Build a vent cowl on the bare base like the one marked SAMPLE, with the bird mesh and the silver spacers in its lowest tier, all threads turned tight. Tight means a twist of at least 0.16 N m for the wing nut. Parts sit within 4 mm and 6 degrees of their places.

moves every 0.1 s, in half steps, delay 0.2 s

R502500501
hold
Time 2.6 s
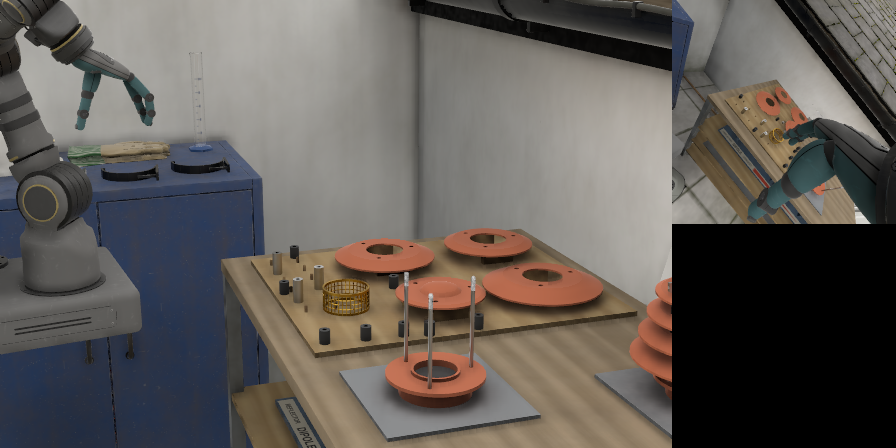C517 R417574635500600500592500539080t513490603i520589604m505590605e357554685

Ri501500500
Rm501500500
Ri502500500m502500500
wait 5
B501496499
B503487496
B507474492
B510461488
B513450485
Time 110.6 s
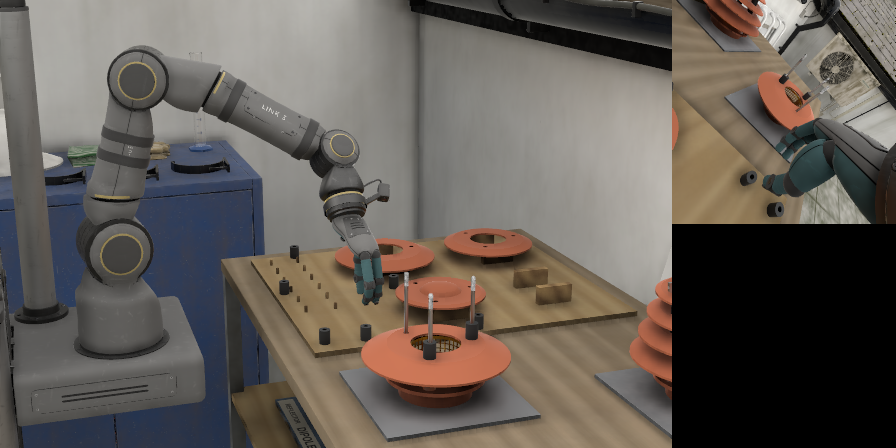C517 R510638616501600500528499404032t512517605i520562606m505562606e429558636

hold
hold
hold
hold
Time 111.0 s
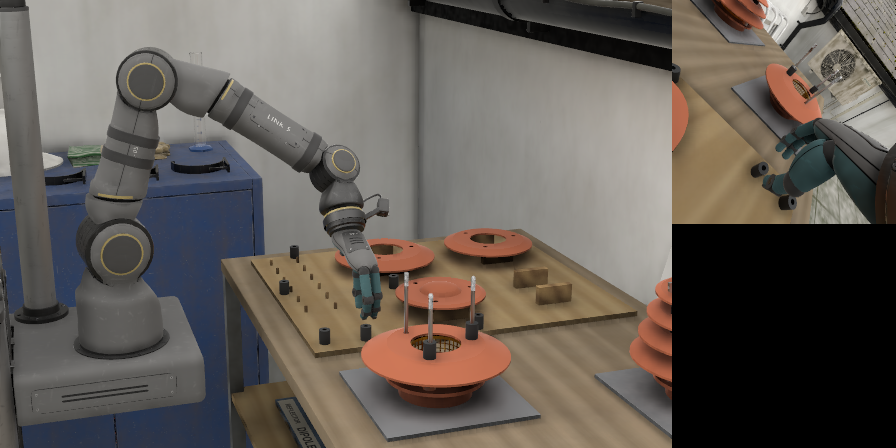C517 R510643617500600500528500404032t512517605i520562606m505562606e431559638

hold
R502518501t500503500i500496500m500497500
R504534501t501506499i500496499m500497499
R504548501t500503500i500497500m500497500
R503546499502498501500t500503499i500498499m500498499
R501534498t501508498i499495499m500496499
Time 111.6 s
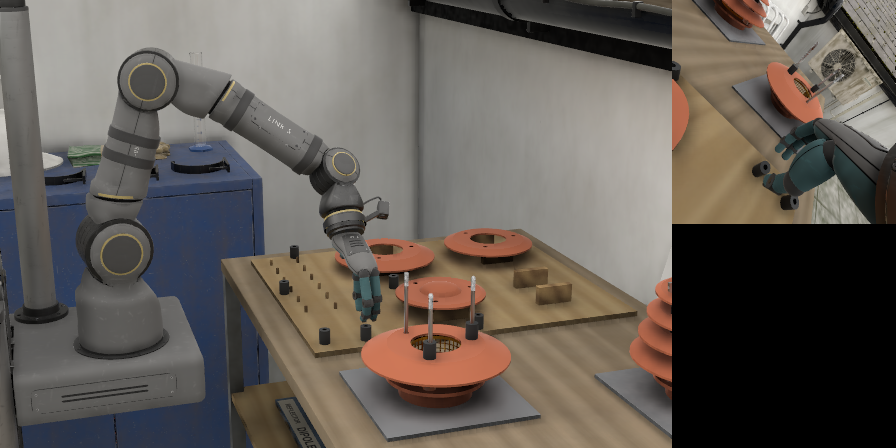C517 R510645617500600500528500404028t513519605i520559606m505560605e432559638

Rt500501500i500499500m500499500
R500508500500500500500t500506499i500498500m500497499
Rt499498501i500501501m500500501
Rt500502500i500499500m500498500
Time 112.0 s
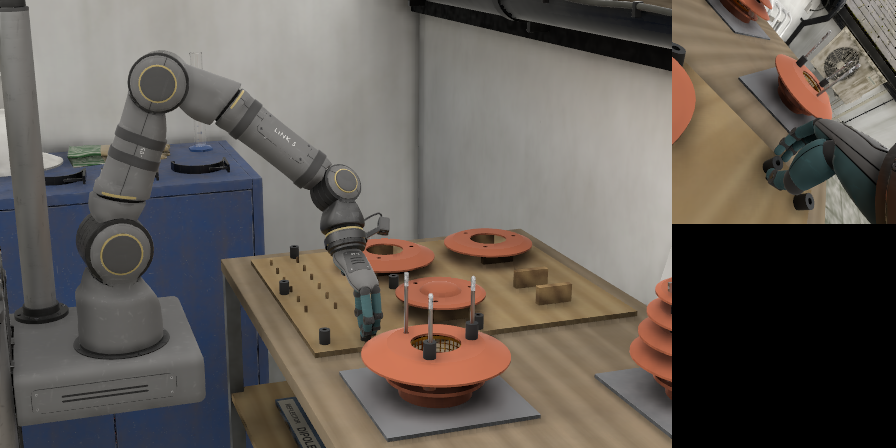C517 R510651617500600500528500404018t513525603i520556605m505556605e435560639

Rt500497501i500500501m500500501
Rt501505500i498496500m498496500
Rt500505501m498496501
Rt500506500i499496500
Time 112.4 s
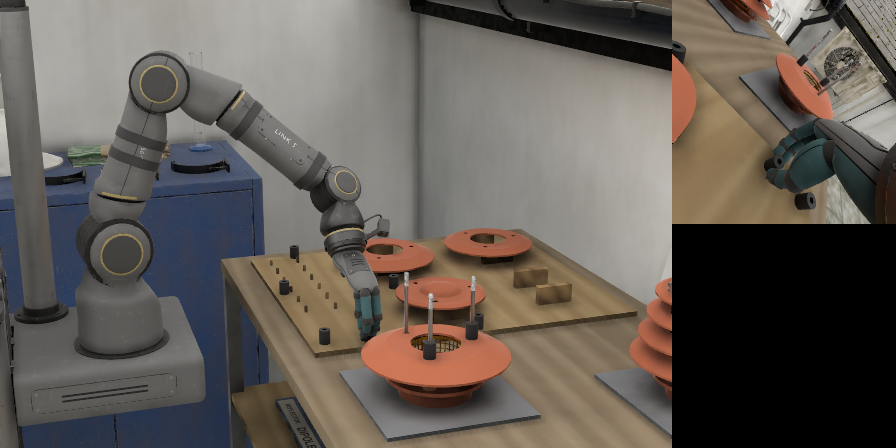C517 R510651617500600500528500404018t513524604i520556606m505555605e435560639

Rt500506500i500496500m500495500
Rt501509499
Rt501510498
Rt501512497i499496500m500496499
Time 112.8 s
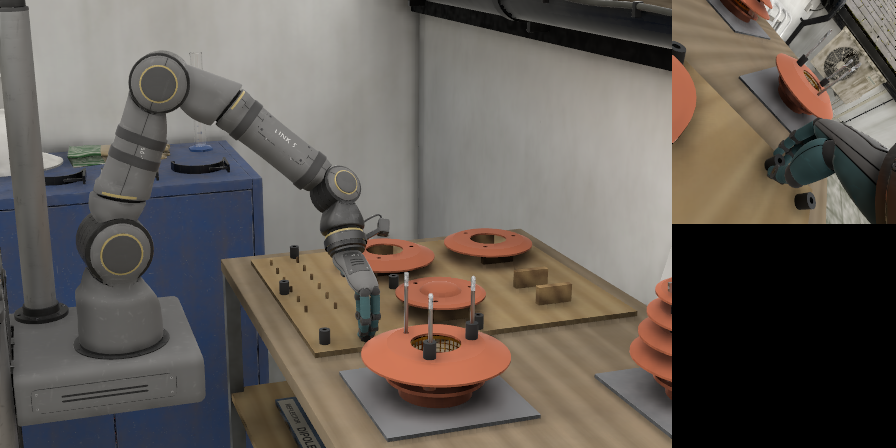C517 R510651617500600500528500404010t513529605i518553606m503550606e435560639

Rt500511497m500494498
Rt500509497m500493497
Rt499506498m500493497
hold
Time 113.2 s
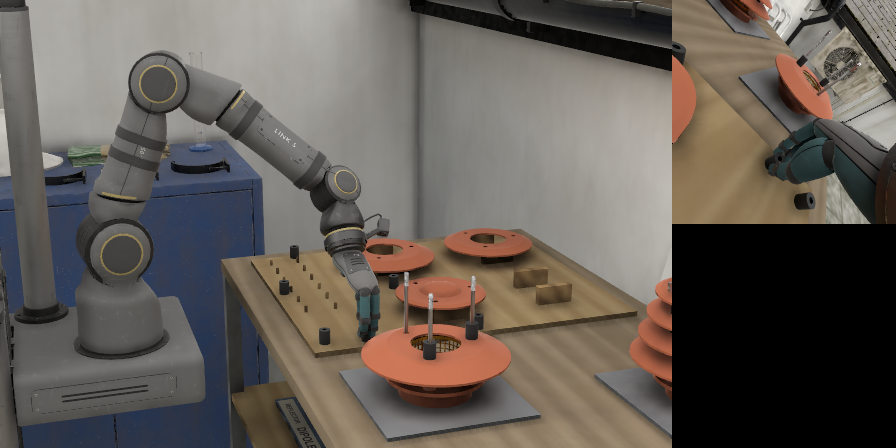C517 R510651617500600500528500404007t513532605i518555607m503548606e435560639

hold
R503482499
R504462495
R509428478
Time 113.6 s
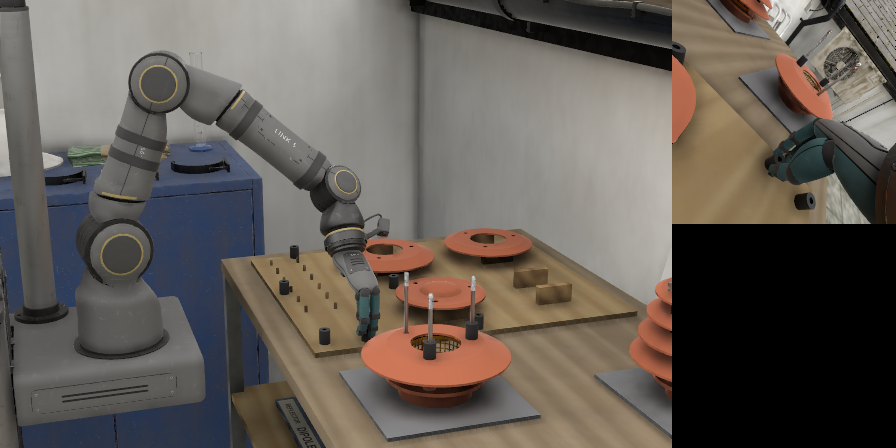C517 R510651617500600500528500404006t513531605i518555607m503545605e435560639

R517404455
R525390428
R533390410
R537392399
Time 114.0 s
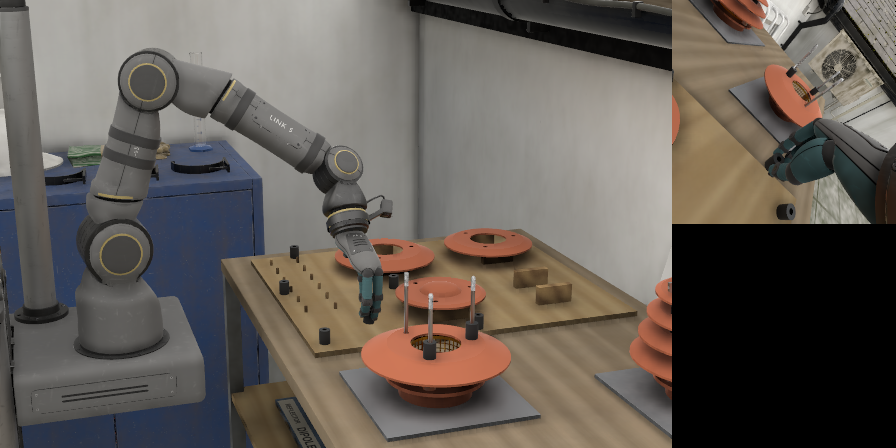C517 R511640614500600500528500404006t513531605i518554607m503545605e432559637

R538396395
R538396395
R538400397
R534410408
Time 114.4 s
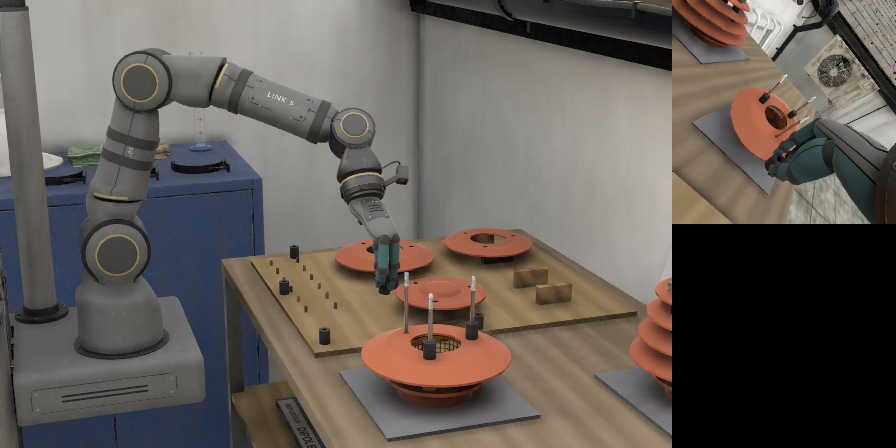C517 R517624598500600501528501404006t513531605i518554607m503545605e431559635

R527428425
R519456447
R512482468
R507498483
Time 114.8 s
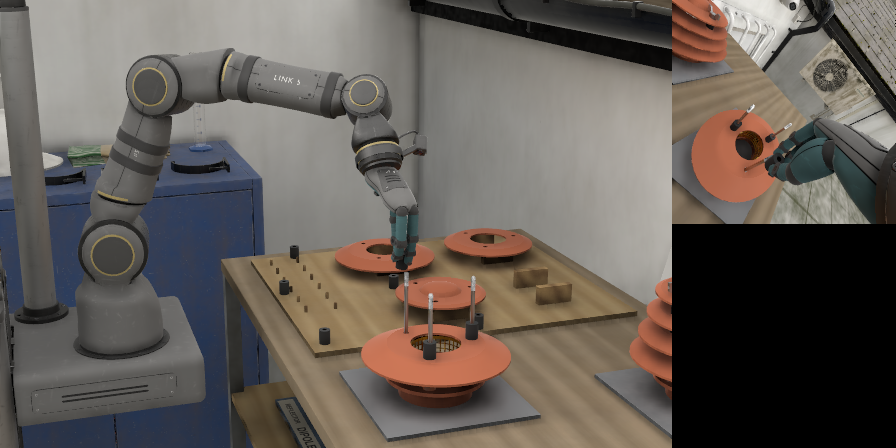C517 R522610584500600501528501404006t513531605i518554607m503545605e437561633

hold
hold
hold
hold
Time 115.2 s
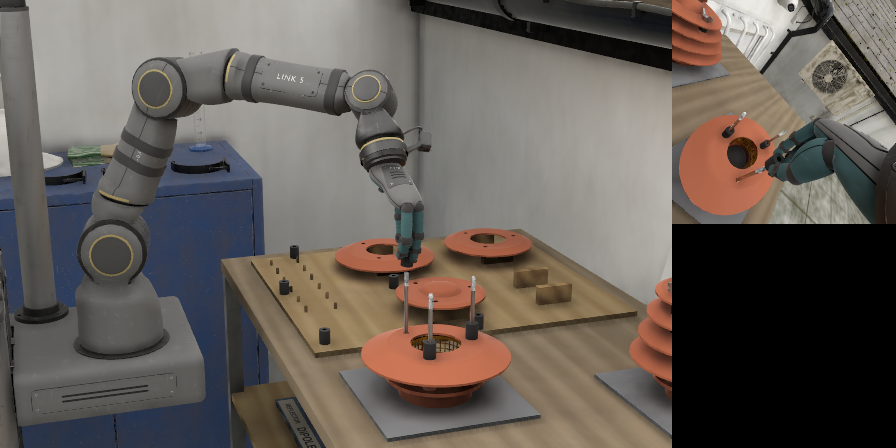C517 R523609581500600500528500404006t513531605i518554607m503545605e439562632

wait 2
R499502502499500496500
R497506503498500487500
R492510504498500480500
R494512504498500480500
R495514503
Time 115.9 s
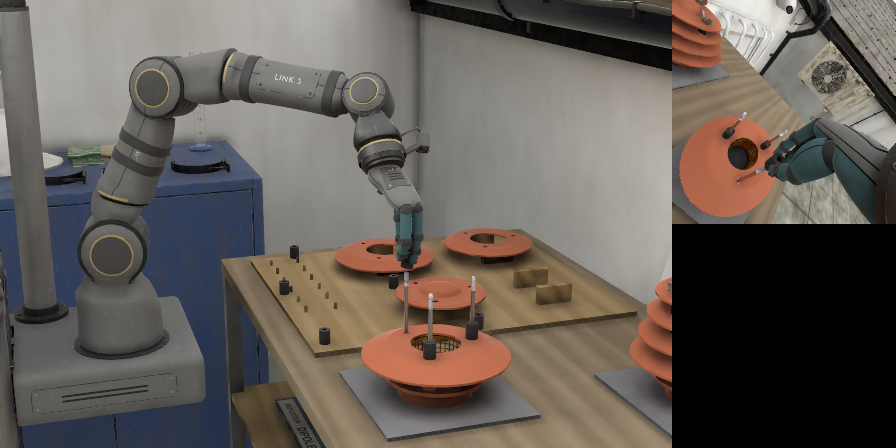C517 R523610582503600500528499404006t513531605i518554607m503545605e438561632

R499516502500500494500
R500516500
R500516500
R500512500
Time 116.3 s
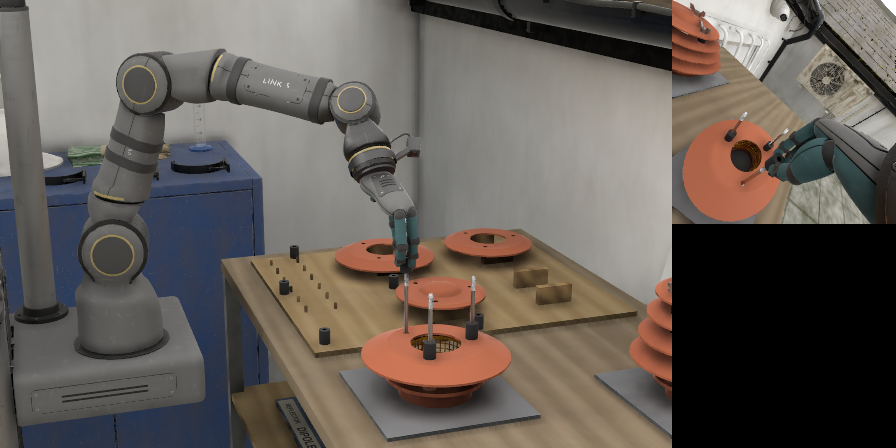C517 R522612582510599499528496404006t513531605i518554607m503545605e433560632

hold
hold
hold
hold
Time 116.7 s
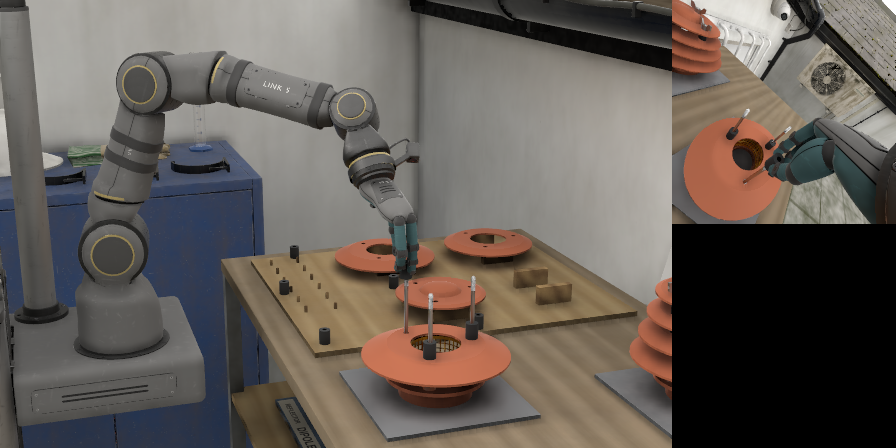C517 R522614582511599499528496404006t513531605i518554607m503545605e433560632

R500512500501500496500
R500528500504500493500
R501554498508500488500
R499576497510500482500
R499588497511500478500
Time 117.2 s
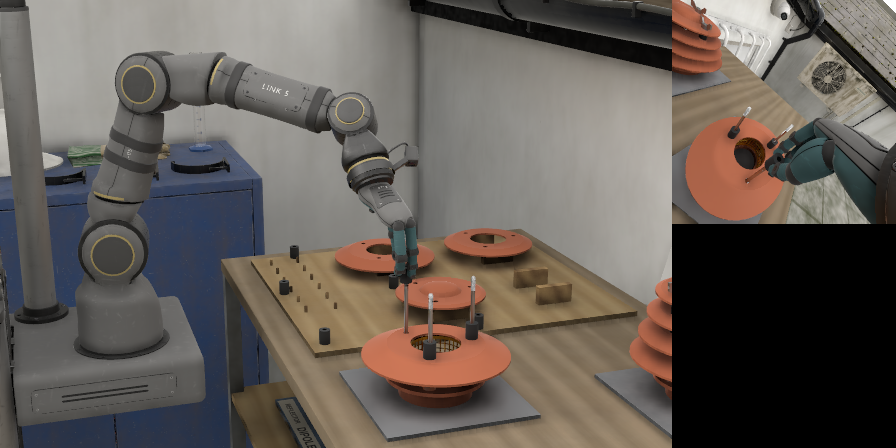C517 R522616582513599500528496404006t513531605i518554607m503545605e433559632

R499588497511500478500
R498570499509500484500
R498550499508500490500
R500528500
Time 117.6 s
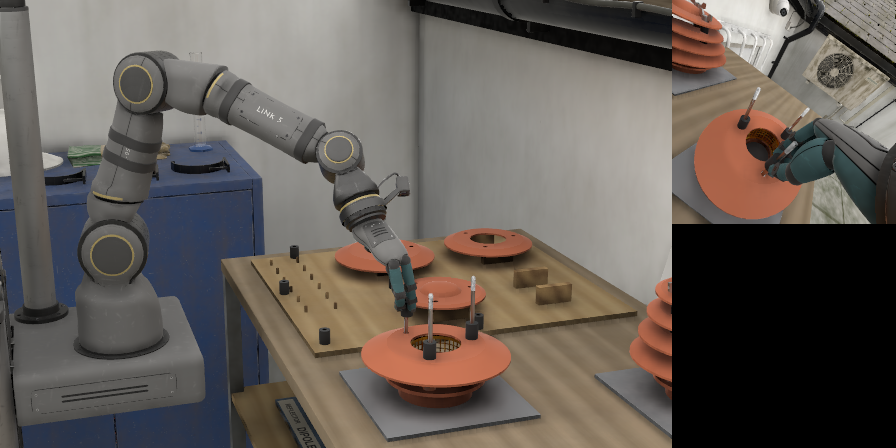C517 R522629582523597506528499404006t513531605i518554607m503545604e432559632

R500514500501500496500t499502499m501504501
Rt499503498m501507502
R502502501t498503498
Rt499504498m502507503
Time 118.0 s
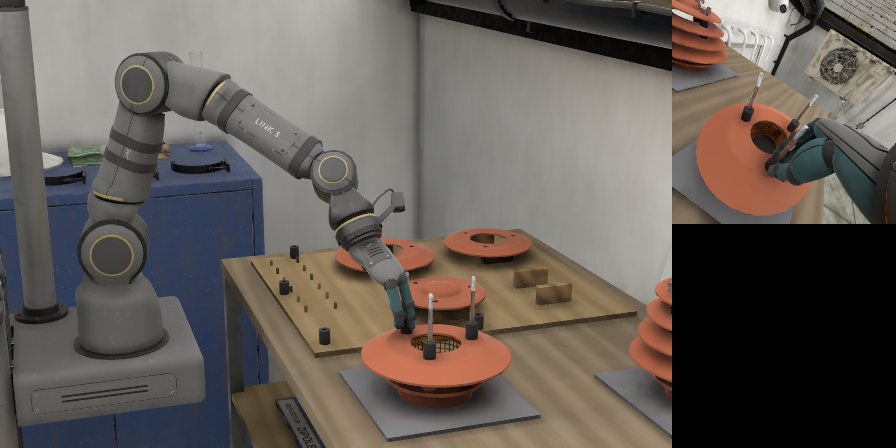C517 R522634582526596508528500404007t512530605i518554607m503546604e433560632

Rt500506498
Rt501505499i500497499m501501501
R501500498500498500500t500502500i500499500m499498499
Rt500499500i500501500
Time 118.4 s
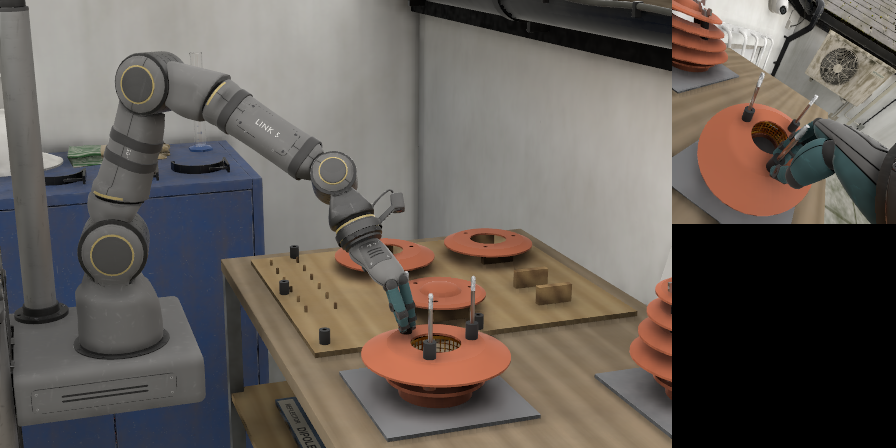C517 R522634582527596508528500404010t510531604i518554607m505554607e433560632

Rt500498500i499501500m499499499
R502494501t500498500i499502500m499501499
R502478501t500497500i499503500m499502499
R502456501t501495500i500506499m500505499
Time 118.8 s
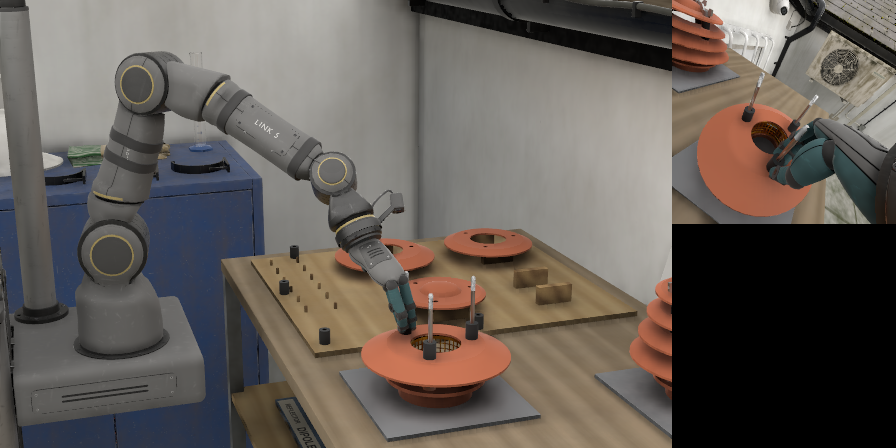C517 R522634582527596508529500404012t510529604i518555607m504552607e433560632

R500424500500502500500t502492500i501506499m501507500
R500402500i502503499m502505500
R500404500i502500499
R502424501
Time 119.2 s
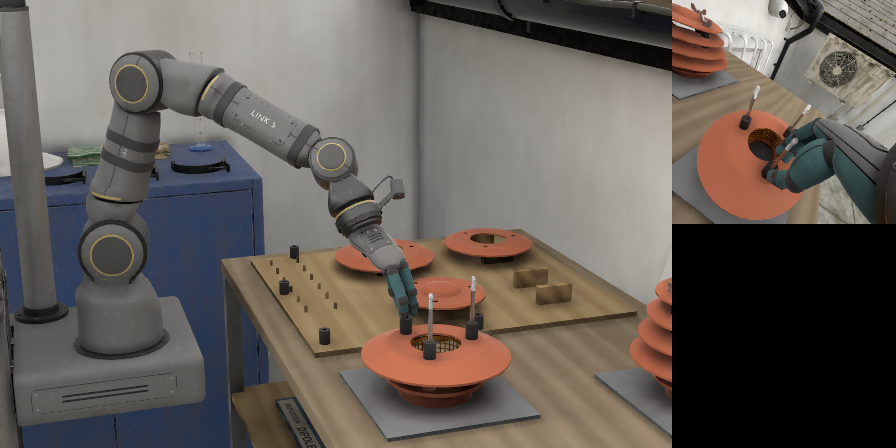C517 R522627582527596508528500404024t511523604i518561607m504558606e431559631

R502454501
hold
hold
R500498500
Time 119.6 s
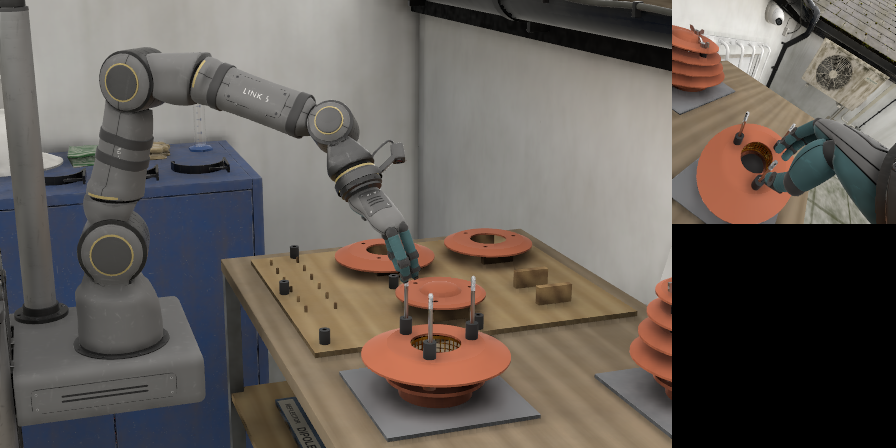C517 R522615582527596508528500404026t512520604i519560606m505559606e428558631

hold
Ri500499500
R500498500t501497500i500501500m500502500
R502484501t501492500i500507500m500507500
R502466501t500487500i500513500m500513500
R502438501t500483500i500517500m500516500
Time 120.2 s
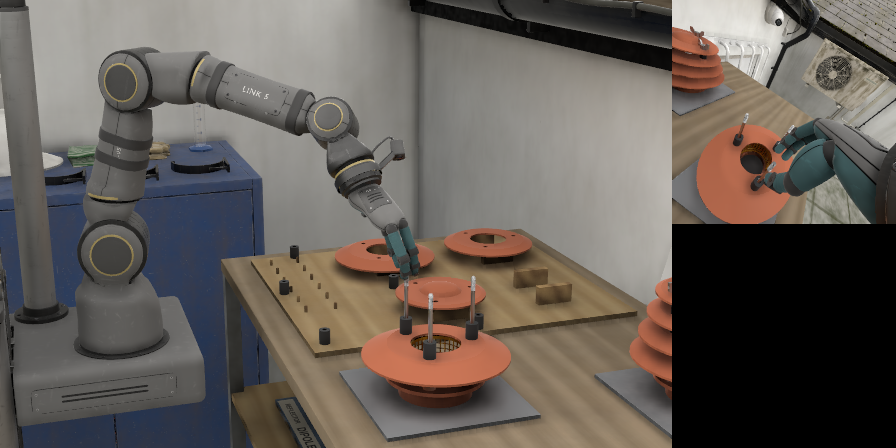C517 R522615582527596508528500404028t513519604i520560606m505560606e427558631

R500418500t500481500i500518500m500518500
R500422500t500485500i500513500m500514500
R500438500i500507499m500508499
R500462500
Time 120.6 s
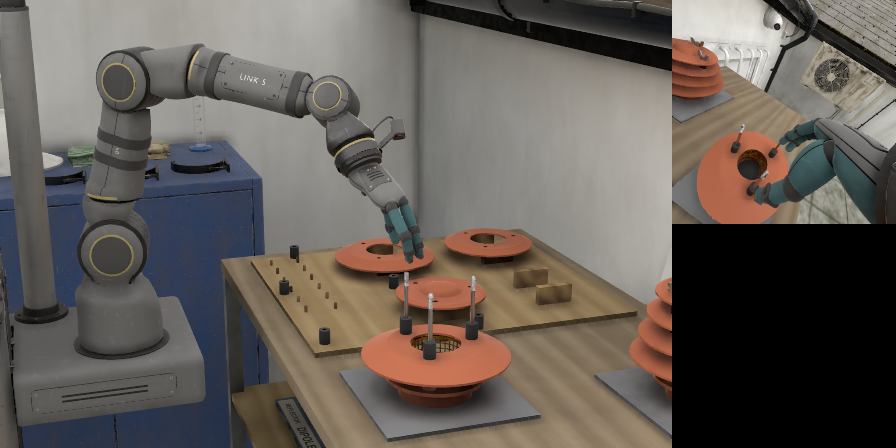C517 R522605582527596508528500404067t513500605i520580606m505579606e427558631

hold
R503492499
hold
hold
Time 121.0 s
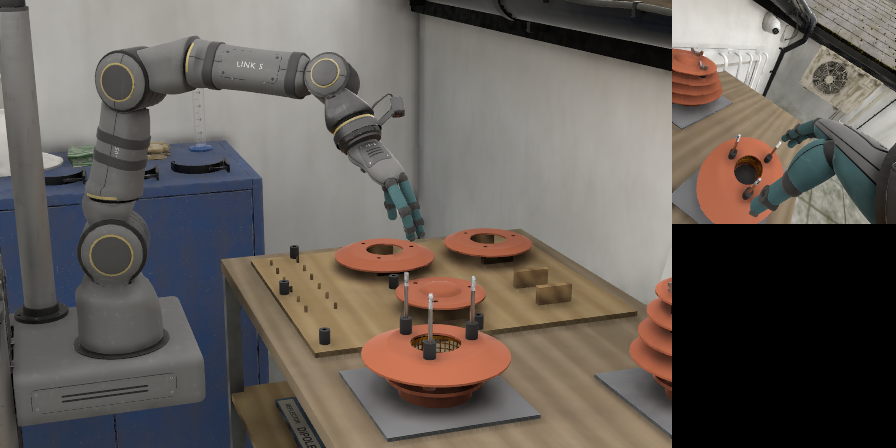C517 R522599582527596508528500404078t512494604i520584605m505584605e426558631

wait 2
R505500512499496502500
R517502539499490504500
R532502584496478505500
R547504635494464506500
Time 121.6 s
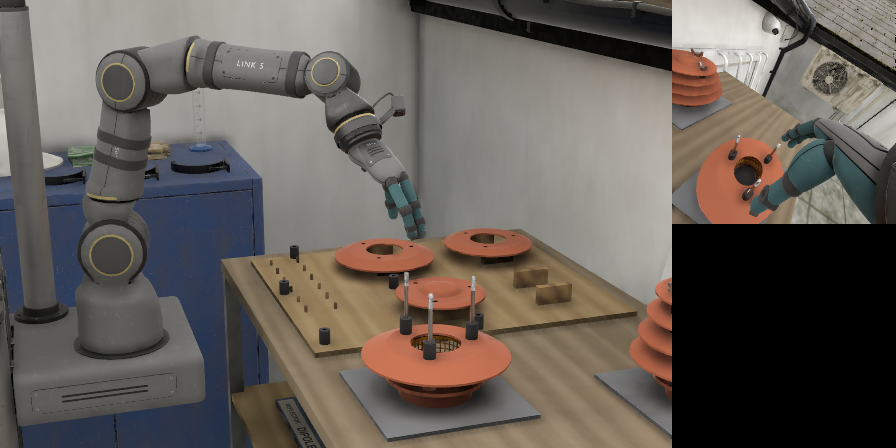C517 R522599582527596508528500404078t512494605i520584605m505584605e426558631

R553504687489450509500
R549504737486440510500
R532502777482430509500
R506502805480424508500
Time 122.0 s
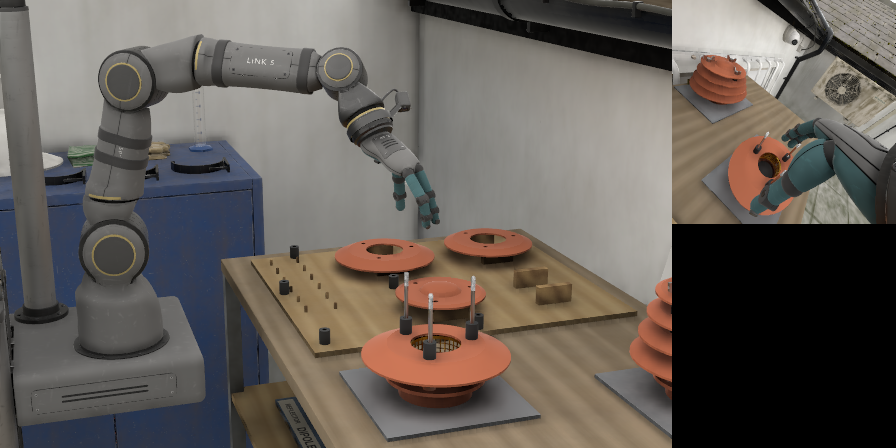C517 R528600599522597509543498410078t512494605i520584605m505584605e427558633

R475500818479420506500e490500543
R442498814478420503500
R415496800479422501500
R393496777480426498500
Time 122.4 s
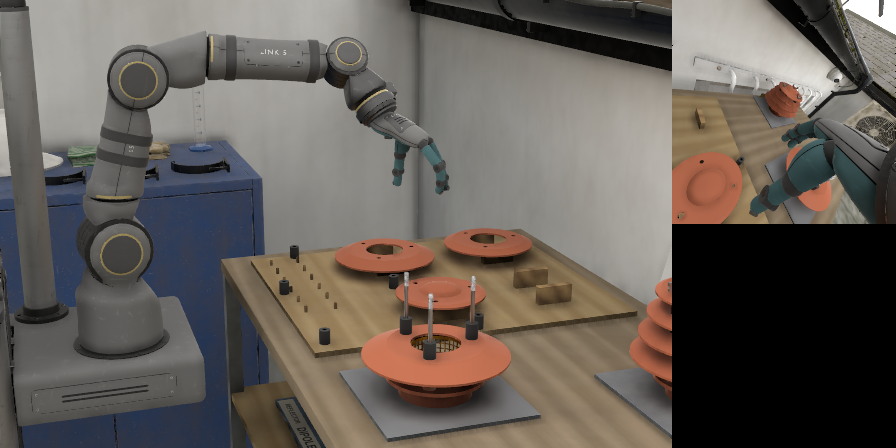C517 R531600643515599505573493432078t512494605i520584605m505584605e427558637

R387496730484434497500
R393496682487446496500
R411496631490458497500
R439498583494474498500
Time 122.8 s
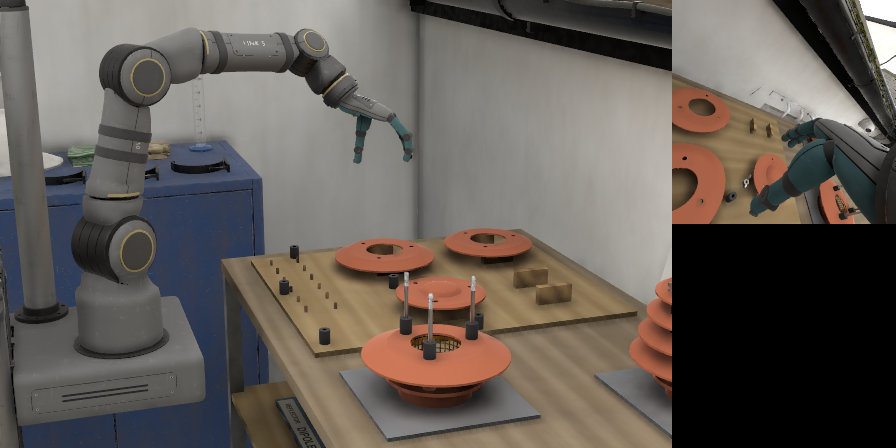C517 R517600687514599499594486467078t512494605i520584605m505584605e424558643

R467498542498486499500
hold
hold
hold
